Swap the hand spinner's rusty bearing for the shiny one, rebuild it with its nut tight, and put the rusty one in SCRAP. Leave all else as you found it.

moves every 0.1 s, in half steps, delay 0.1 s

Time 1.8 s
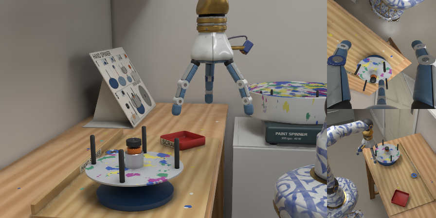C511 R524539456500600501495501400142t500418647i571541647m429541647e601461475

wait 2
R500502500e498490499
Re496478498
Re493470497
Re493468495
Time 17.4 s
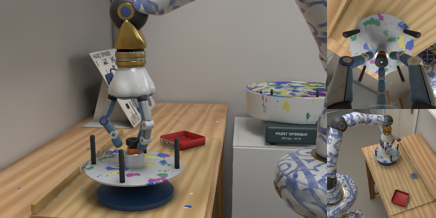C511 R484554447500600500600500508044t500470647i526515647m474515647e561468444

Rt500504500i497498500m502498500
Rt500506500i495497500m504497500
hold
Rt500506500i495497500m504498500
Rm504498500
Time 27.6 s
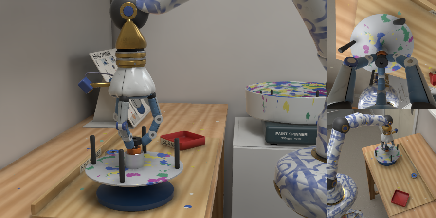C511 R483554447500600500523500597025t500480645i517511645m482510645e560465452

R500496500498394499500
R500496500497394501500t500519490i476484484m525486485
R500498500499392502500
R500498500499392502500
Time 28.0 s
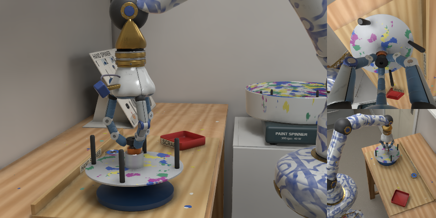C511 R483554447500600500445500583025t500480645i518511645m482510645e559465457

R500496500500394500500
R500496500500394500500
R500498500498394499500
R500498500498394499500i477485485m524487485
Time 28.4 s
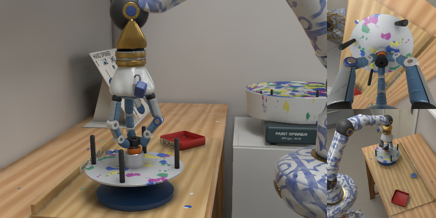C511 R483554447500600501401500517025t500480645i518511645m482510645e559464461

R500498500500394500500
R501496498499394502500
R501496498497394501500
R500498500498392499500
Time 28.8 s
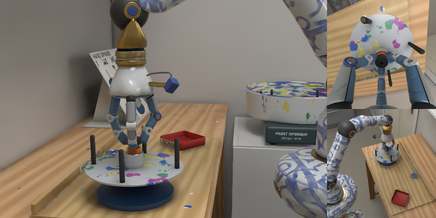C511 R483554447500600500420500440025t500480645i518511645m482510645e558464465

R500498500500392500500
R501496498500394500500
R503496499500394500500
R502498501498394499500
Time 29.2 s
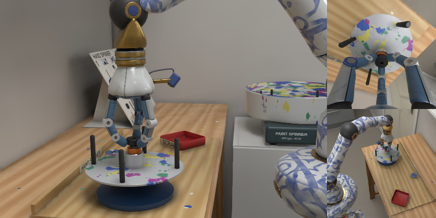C511 R483554447500600501489501401025t500479645i518510645m483510645e556464470

R502496501498394499500
R502496501499394502500e498502514
R502496501499394502500
R502496501499392502500
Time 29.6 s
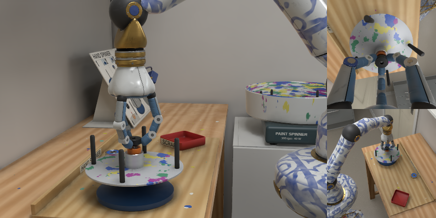C511 R483554447500600500565500424025t500479645i518510645m483510645e555465474

R500498500498392499500
R500496500500394500500
R500496500499394502500
R502496501499400502500
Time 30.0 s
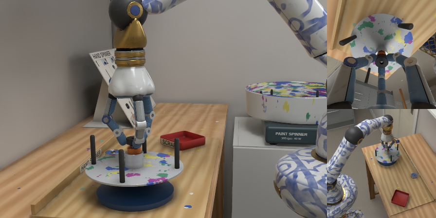C511 R483554447500600500600500495025t500480645i518511645m483510645e554466478

R502496501500438500500
hold
hold
R500496500498500499500
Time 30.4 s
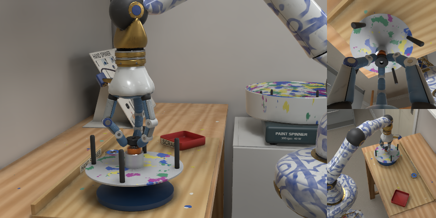C511 R483554447500600501595500532025t500480645i518510645m483510645e553467481

hold
hold
Rt500513494i484490491m516491491
R500496500500504500500t500504499i494496498m506497498
R500496500500508500500t500499500i501500500m499500500
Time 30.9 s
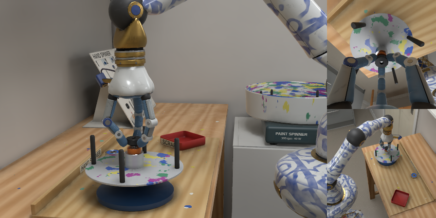C511 R483554447501600500595500532025t500480645i518510645m483510645e553468481

R500498500502518501500t500499500i501501500m499500500
R500498500502552501500t500498499i501501499m498500499
R500498500500586500500i501501499m498500499
R502500501500602500500t500495500i504503500m495502500
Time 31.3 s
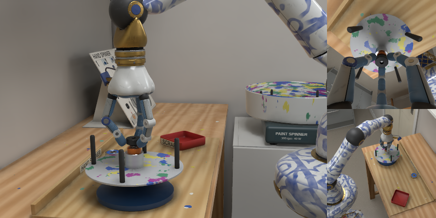C511 R483553447500600500599500512030t500477646i521511646m481512646e553467480

R502500501501606498500t500494501i505504501m494503501
R500500500501606498500i504503501
R500500500501606498500
R500500500501606498500
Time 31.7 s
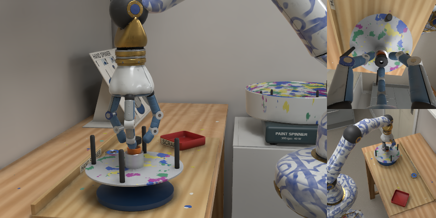C511 R483553447500600500578500438041t500472646i525515646m476514646e555465475

R500500500500604500500t500499500
R500500500502604501500
R500498500503606499500
R500498500501606498500
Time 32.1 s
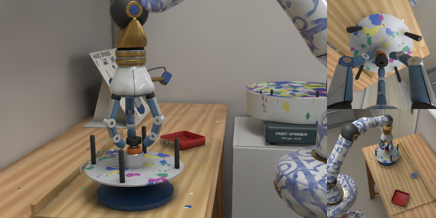C511 R483553447500600500509500400043t500470646i525515646m475515646e556464471

R500500500501604498500
R502500501501606498500
R500500500500606500500
R500500500500604500500
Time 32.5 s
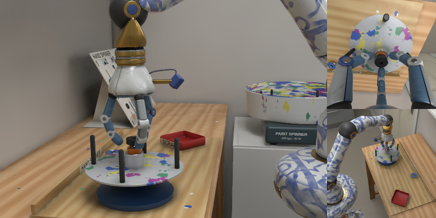C511 R483553447500600500434500425043t500470646i525515646m474515646e557464467

R500500500500606500500
R500498500501606498500
R500498500501604498500
R500500500500604500500
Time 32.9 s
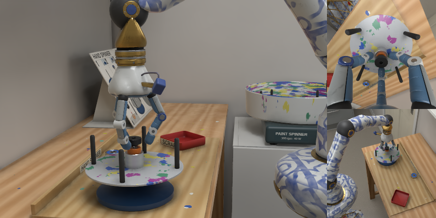C511 R483553447500600500400500496043t500470646i525515646m474515646e558464463

R500500500502606501500
R502500501503606499500
R500500500500606500500
R499498502500604500500
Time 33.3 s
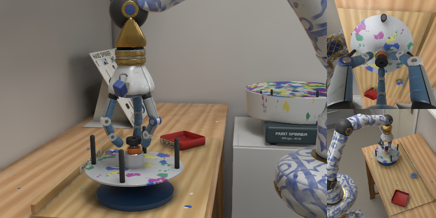C511 R483553447500600500428500569043t500470646i525515646m474515646e559465459

R502498501500604500500
R500500500500606500500e505504472
R500500500501606498500
R500500500501606498500
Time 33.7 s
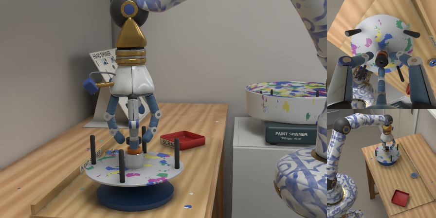C511 R483553447500600500500500600043t500470646i525515646m474515646e560465454

R500500500502606501500
R500500500502604501500
R500498500500604500500
R500498500501606498500
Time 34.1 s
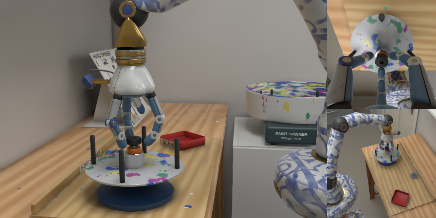C511 R483553446500600500572500569043t500470646i525515646m474515646e561466449

R500500500501598498500
R500500500500560500500
hold
hold
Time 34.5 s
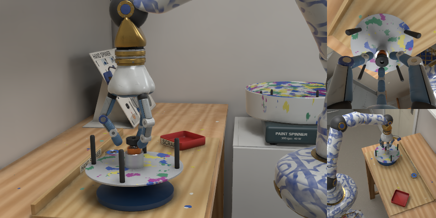C511 R483553446500600500600500509043t500470646i525515646m474515646e561468445

hold
R500500500t500502500i498499500m502499500
Rt500504500i496497500m504498500
hold
Rt500504500i496497500m504498500
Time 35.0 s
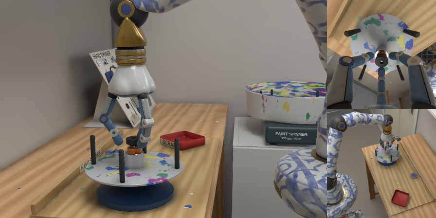C511 R483553447500600500600500509040t500472646i524514646m476514646e561468445

Rt500504500i496498500m504498500
Rt500504500
Rt500503499i495497498m505497498
Rt500513494i482490490m517490491
